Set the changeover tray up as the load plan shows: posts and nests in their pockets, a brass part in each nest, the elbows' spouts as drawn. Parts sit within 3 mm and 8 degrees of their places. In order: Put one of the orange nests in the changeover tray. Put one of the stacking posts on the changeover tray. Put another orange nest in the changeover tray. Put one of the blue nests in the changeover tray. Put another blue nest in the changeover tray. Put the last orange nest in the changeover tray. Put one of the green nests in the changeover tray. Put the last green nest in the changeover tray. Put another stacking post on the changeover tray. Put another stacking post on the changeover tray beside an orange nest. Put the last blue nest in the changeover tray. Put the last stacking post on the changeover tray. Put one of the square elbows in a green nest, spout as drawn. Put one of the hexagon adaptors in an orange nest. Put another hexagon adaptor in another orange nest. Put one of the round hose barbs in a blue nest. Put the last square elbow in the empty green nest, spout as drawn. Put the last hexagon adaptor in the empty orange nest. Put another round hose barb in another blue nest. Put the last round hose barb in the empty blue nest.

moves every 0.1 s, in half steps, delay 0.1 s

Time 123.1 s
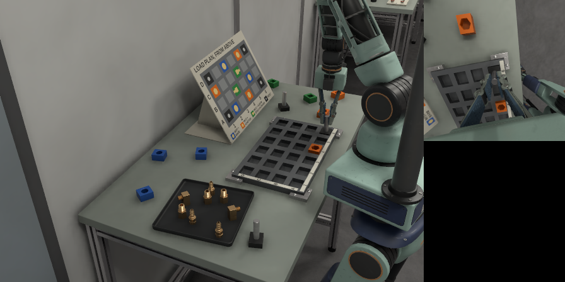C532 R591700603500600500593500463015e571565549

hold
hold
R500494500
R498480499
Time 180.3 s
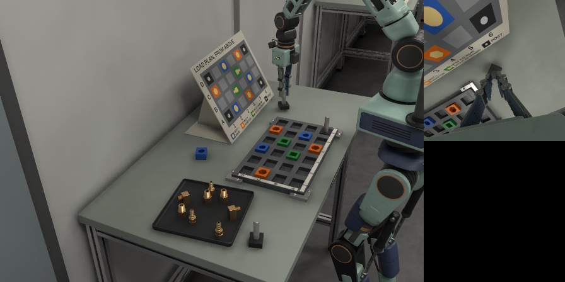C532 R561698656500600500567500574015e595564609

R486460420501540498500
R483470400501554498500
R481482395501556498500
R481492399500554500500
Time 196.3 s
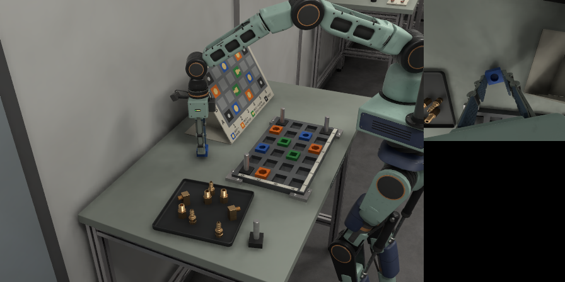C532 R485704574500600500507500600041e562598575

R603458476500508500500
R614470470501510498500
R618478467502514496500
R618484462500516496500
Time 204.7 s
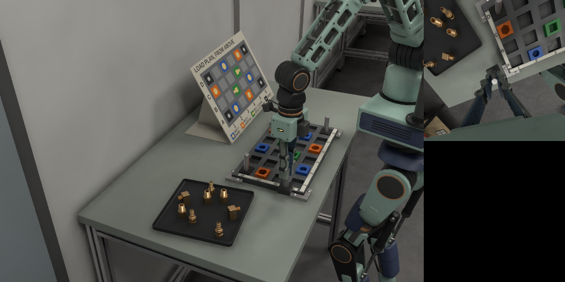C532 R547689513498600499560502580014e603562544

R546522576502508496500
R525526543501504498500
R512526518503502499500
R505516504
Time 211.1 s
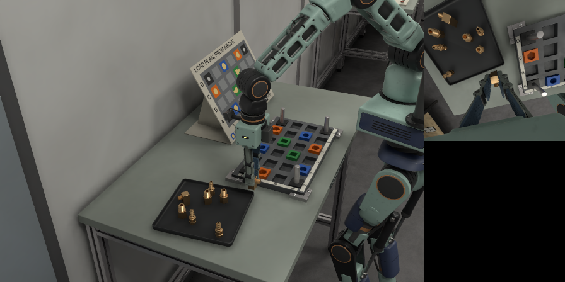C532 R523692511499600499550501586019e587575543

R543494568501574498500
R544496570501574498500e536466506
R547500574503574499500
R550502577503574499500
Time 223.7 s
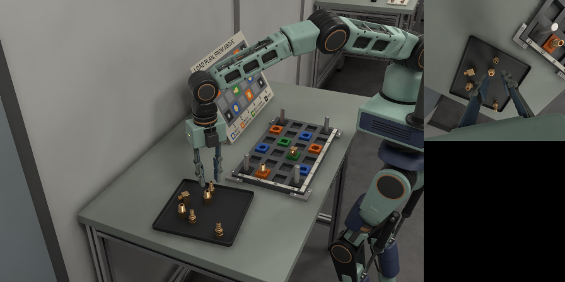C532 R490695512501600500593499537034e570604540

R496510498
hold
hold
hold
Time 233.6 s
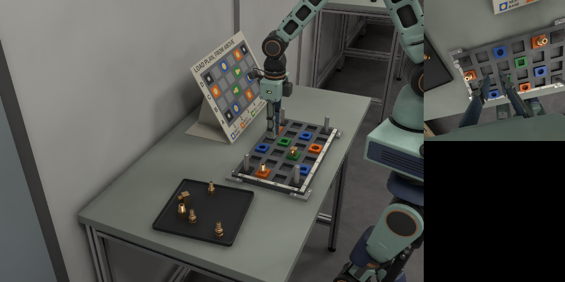C532 R540687561500600500544500590024e597554543

R409504427500504500500
R402506424
R400508424499504502500
R400512424499504502500
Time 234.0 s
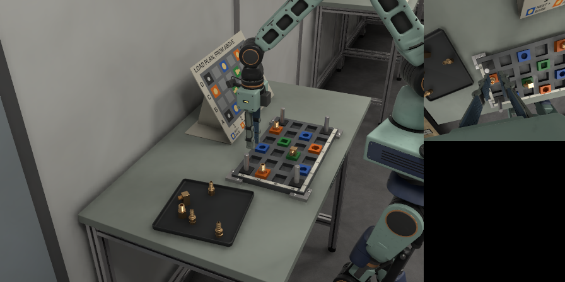C532 R521687546501600500546500589024e586561537

R402518424501504503500
R409524427
R424530438499502502500
R442532452499502502500
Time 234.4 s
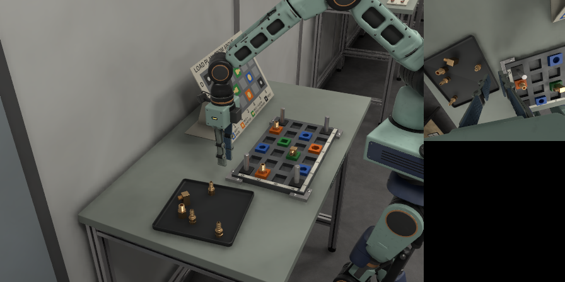C532 R500690529501600501548499588024e573574529

R463530469
R484524487
R494514498
hold
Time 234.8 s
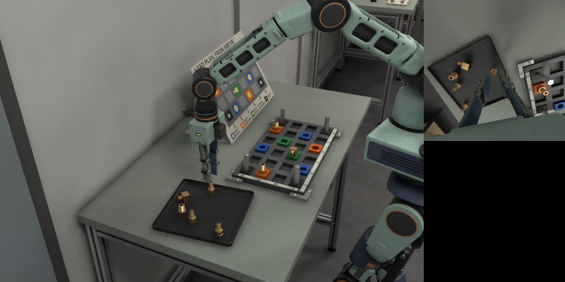C532 R492696522501600500549499587024e566583525

hold
R502500501
R502502501
R500510500
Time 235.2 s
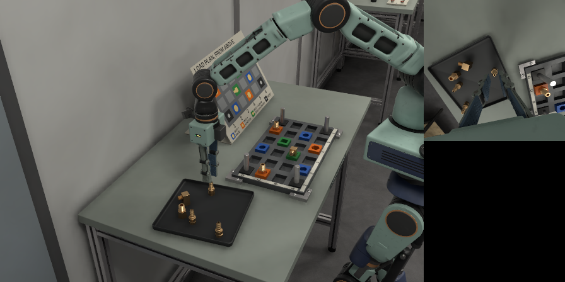C532 R491697522500600500549500587024e566583525

R500520500
R500530500
R500534500
R500528500
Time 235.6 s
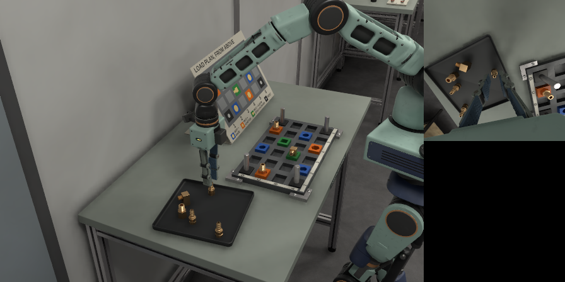C532 R491701522500600500549500587024e565585525

R499518502
hold
R500500500
R500500500500500500476
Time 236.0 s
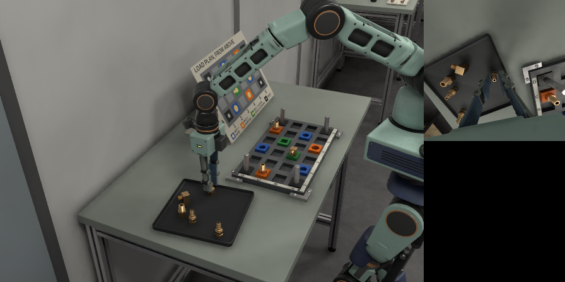C532 R491705522500600500549500587024e563588525

R500500500
hold
hold
hold
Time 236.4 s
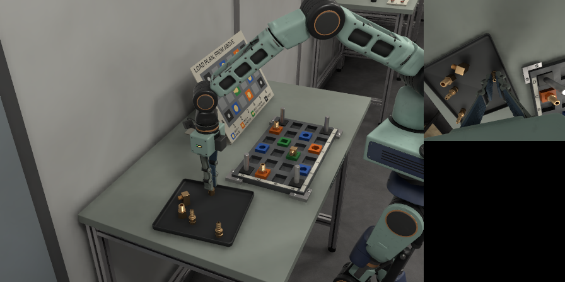C532 R491705522500600500549500587010e563588525

hold
R502496501
R503484503
R508470512
R525462539
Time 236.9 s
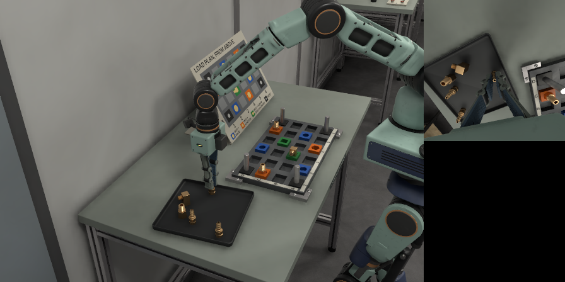C532 R492704522500600500549500587010e564586525

R542460565
R550464582
R554472590e535454536
R557478593
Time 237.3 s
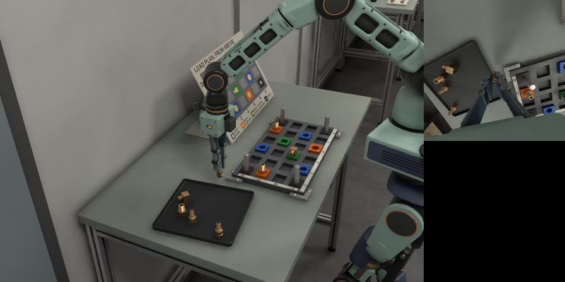C532 R499696535499600500549500587010e570576532

R557482591
R563486589
R566490586
R572496582
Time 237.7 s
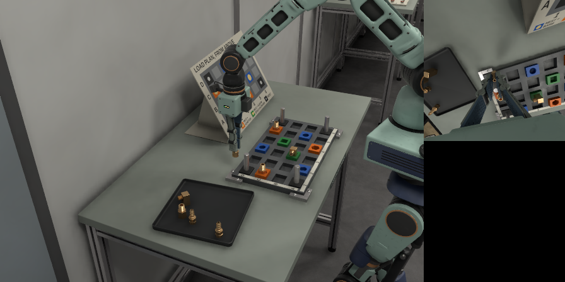C532 R512692555499600500549500587010e578568541

R574502576
R571514564
R564524550
R542528528
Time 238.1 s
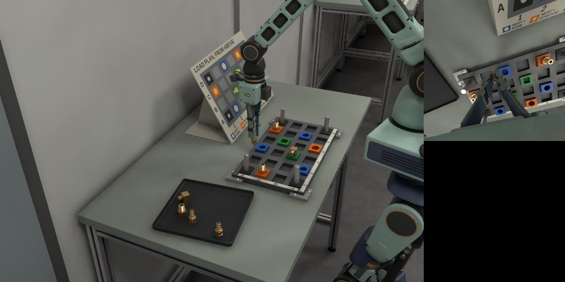C532 R528693572499600500549500587010e585562549

R518524510500502500500
R506516502
hold
hold
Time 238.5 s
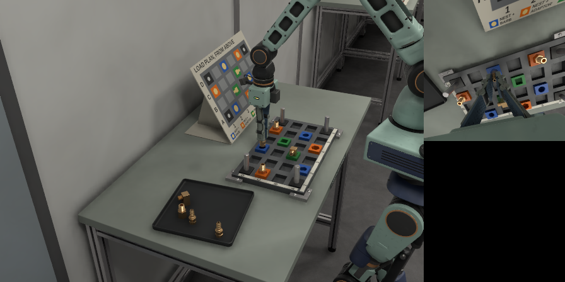C532 R534698576500600500549500587010e585563552

hold
R498500499
R498502499
R498504499
R498508499
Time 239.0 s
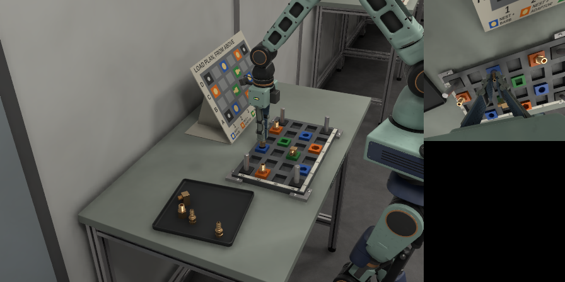C532 R533699576500600500549500587010e585563552

R500508500
R500508500
R500508500
R500510500
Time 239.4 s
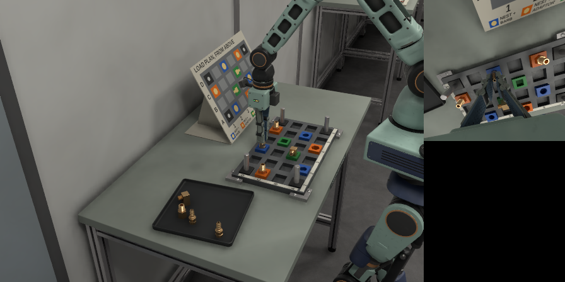C532 R533700576499600500549500587010e584564552

R500510500
R500510500
R500508500
R500504500
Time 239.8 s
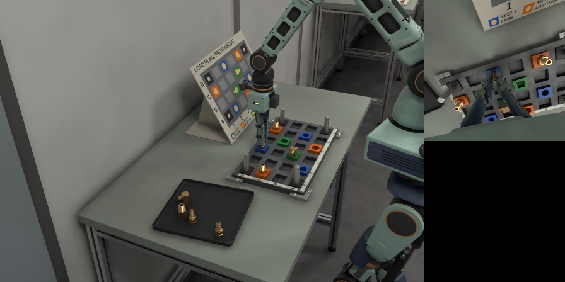C532 R533703576500600500549500587010e582565553

hold
hold
R500500500500500500510
R500500500498500499509
hold
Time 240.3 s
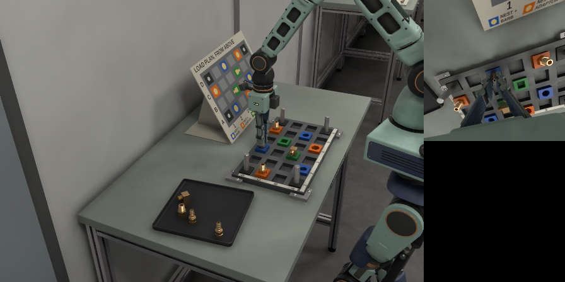C532 R533703576499600500549500587012e582565553

hold
R500492500
R500478500
R498462490500498500500
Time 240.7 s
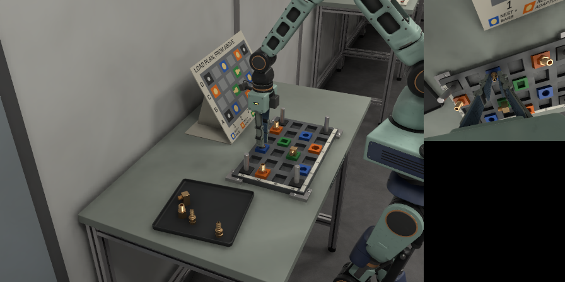C532 R533702576500600499549501587019e582565553

R496450474501494498500
R480448450501488498500
R457456426500478500500
R440470410500470500500
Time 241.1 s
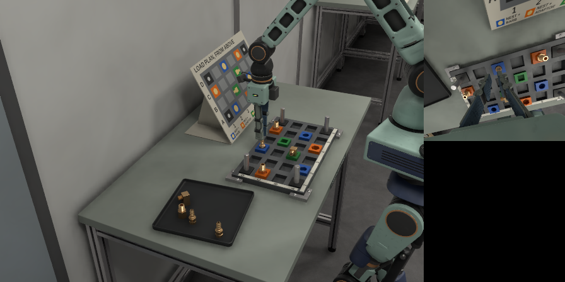C532 R531692570500600500545500589019e587560549

R428480407500464500500e476514460
R420488410500460500500
R417494413500458500500
R414500414497456501513
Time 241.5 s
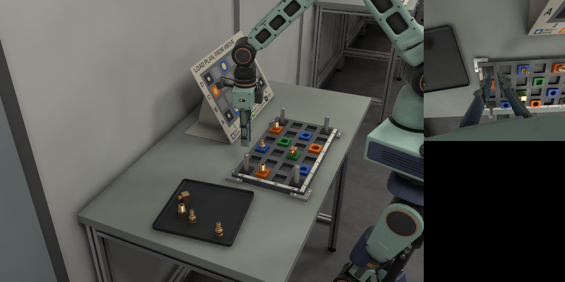C532 R517687550500600500520500598019e583563541

R412504416497456501500
R410508419499458502500
R409514421499460502500
R410520424499464502500
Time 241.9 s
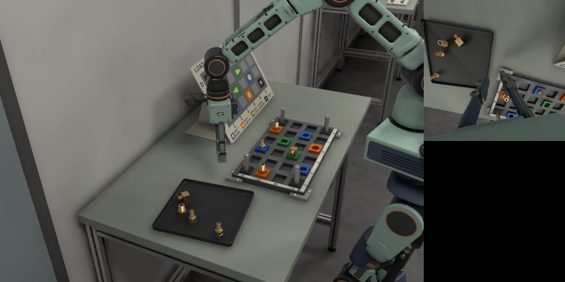C532 R497687531501600500488500599032e572574536

R412526426499468502500
R423532435499474502500
R437538448499482502500
R457536467498490504500
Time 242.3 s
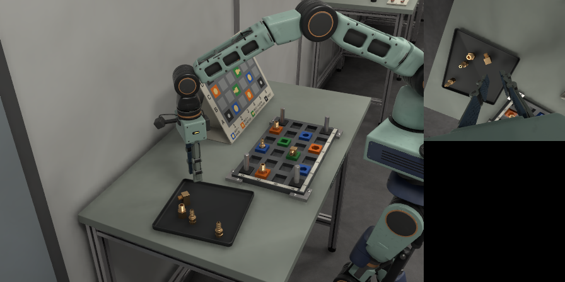C532 R479692515501600500464500593032e559594529

R476530484498494504500
R491516496
R498508499
hold
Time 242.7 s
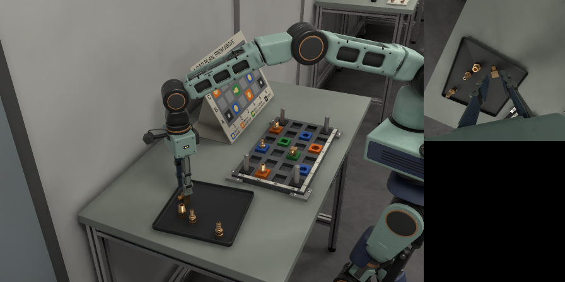C532 R473698511501600500459500591032e555605527

hold
hold
hold
R499510502500502500500
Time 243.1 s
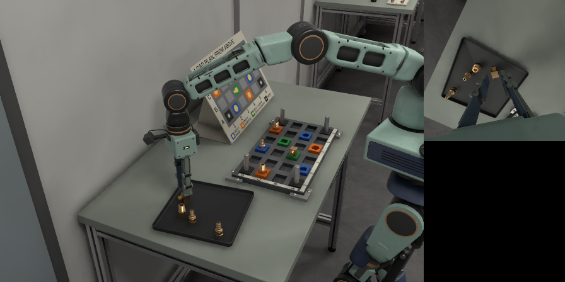C532 R473699511500600500459500591032e555605527

R497520501
R497530501
R499532502
R502526501
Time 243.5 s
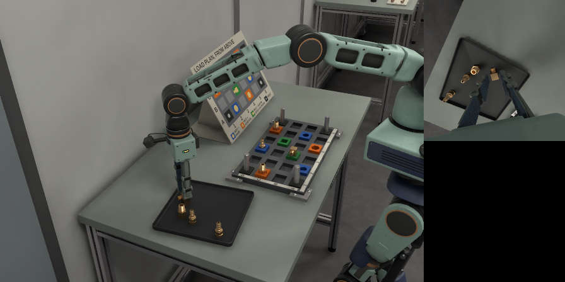C532 R473702511500600500460500591032e554607527

R500514500500500500477
R500506500
hold
hold
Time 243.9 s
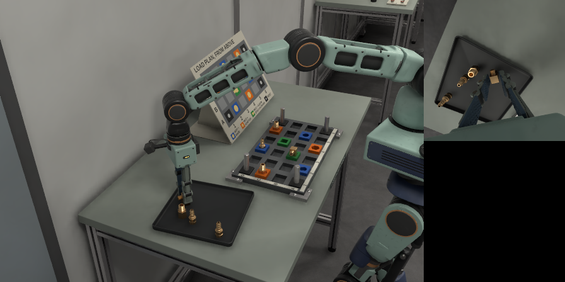C532 R473706511500600500460500591023e554609527

R500500500
hold
R500498500
R502486501500502500500
R508468508500508500500
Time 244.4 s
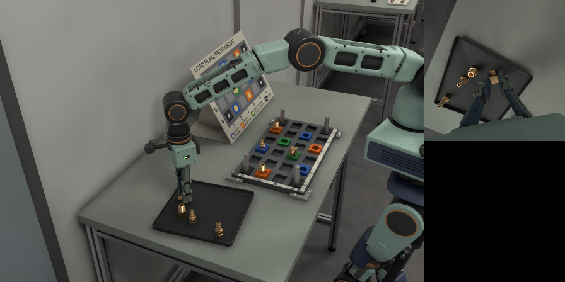C532 R473706511500600500460500591019e554609527

R529448525500526500500
R553436544500546500500
R569438557500562500500
R575448559501570498500
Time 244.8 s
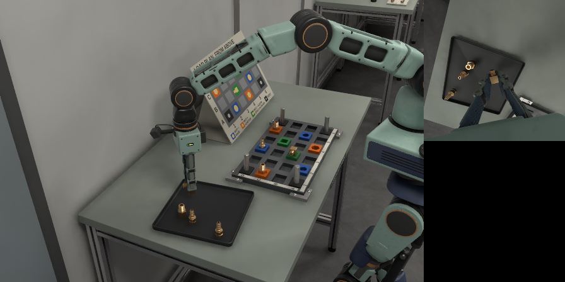C532 R479697516499600500478500598019e559594529

R573458563502574496500
R569466563502574496500
R568470565501574498500e548444500
R569474568501574498500
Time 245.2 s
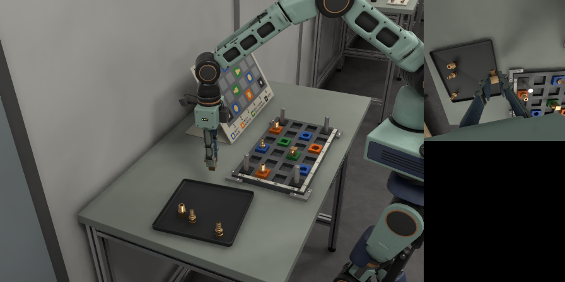C532 R495687530499600500532501595019e571575532

R568478565501572498500
R567482569503572497500
R569486574503574499500
R571490575501572498500
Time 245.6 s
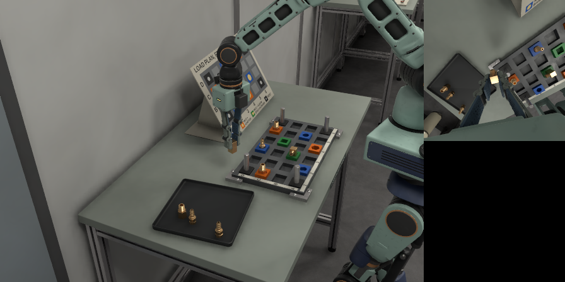C532 R510683545499600500578501562019e581565533

R575496581501572498500
R578504584501572498500
R584514585501572498500
R588524584503568499500
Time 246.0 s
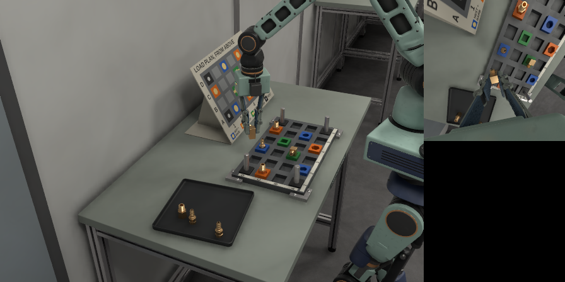C532 R526682562499600499599501512019e589559537

R589534578503558499500
R587544567501548498500
R574550550501536498500
R556550532503524499500
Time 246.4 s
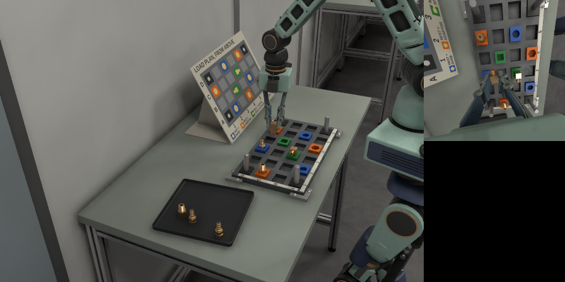C532 R545690579500600499594500466019e592557543

R531540515
R511528505500502500500
R502514501
R500504500
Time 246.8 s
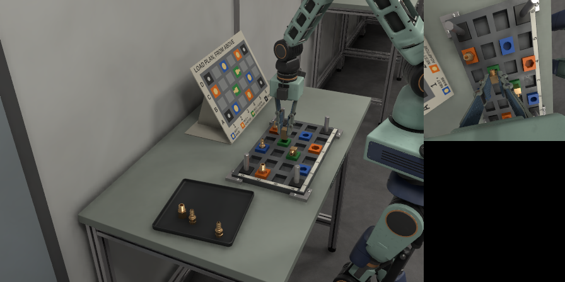C532 R553699584500600500590500456019e588560547

hold
hold
R500500500
R498504499501498498500
R499506497
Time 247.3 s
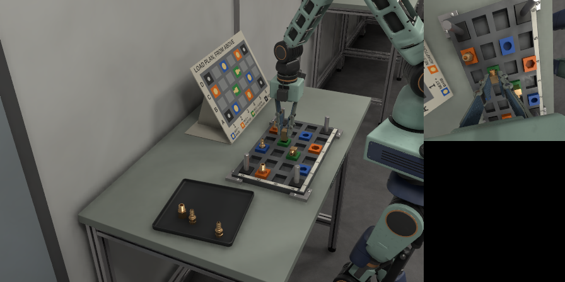C532 R553700584500600500590500456019e588560547

R499508497500498500500
R500510500
R502510501
R500508500
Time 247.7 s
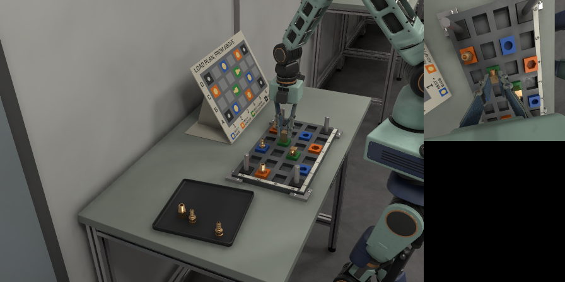C532 R553702584500600500591500458019e586561548

R500508500
R500508500
R500508500
R500508500
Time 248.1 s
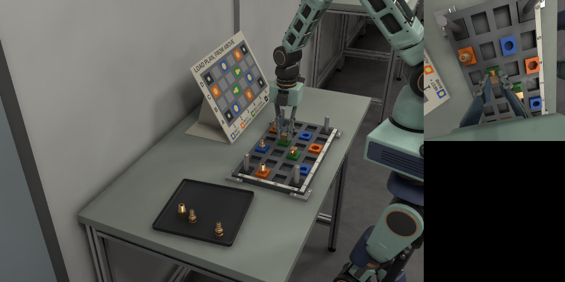C532 R553704584500600500591500457019e585562548

hold
hold
hold
R500500500500500500510
R500502500500500500507
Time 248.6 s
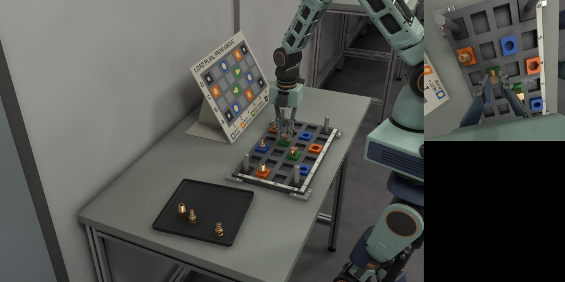C532 R553705584500600500591500457019e585562549

hold
R500500500
R500490500
R500476500
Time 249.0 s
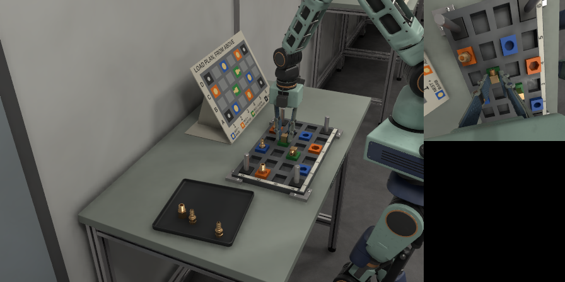C532 R553705584500600500591500457026e585563549

R498454495
R493430486500498500500
R477428467500492500500
R454442440500484500500
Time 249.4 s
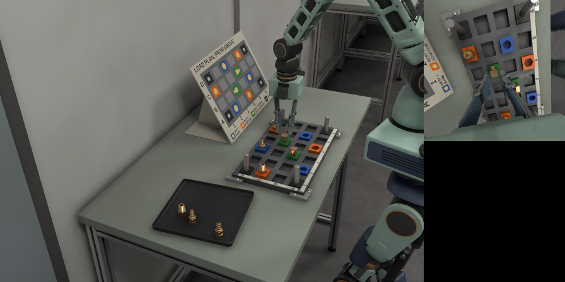C532 R552695582500600500591500458026e591557545

R434464420501476498500
R420482410501470498500
R413494412500464500500
R411500413498458499500e463526465
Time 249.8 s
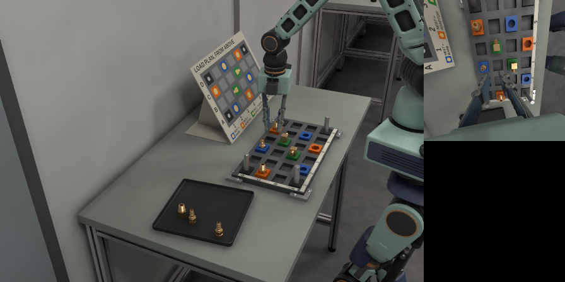C532 R539686566500600501597500474026e594556536

R408504414498454499500
R407508411497448501500
R410510415497444501508
R410510415497442501500
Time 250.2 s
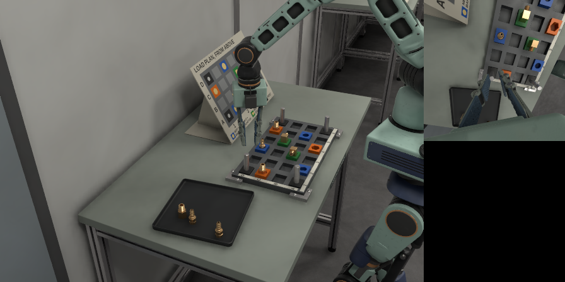C532 R520686547501600500600499509026e585563529

R410512415499440502500
R411514413499438502500
R412516414497440501500
R413516412497442501500
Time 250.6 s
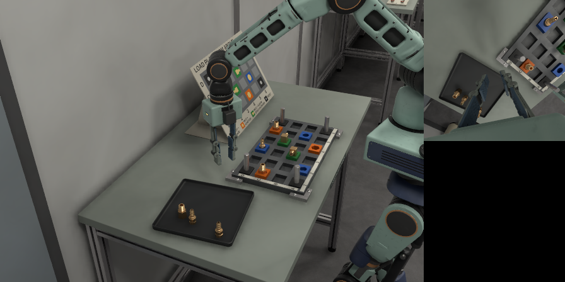C532 R500688528501600501585499552034e573574525

R415518413497446501500
R416522411497448503500
R425526421498458504500
R438526431499472502500
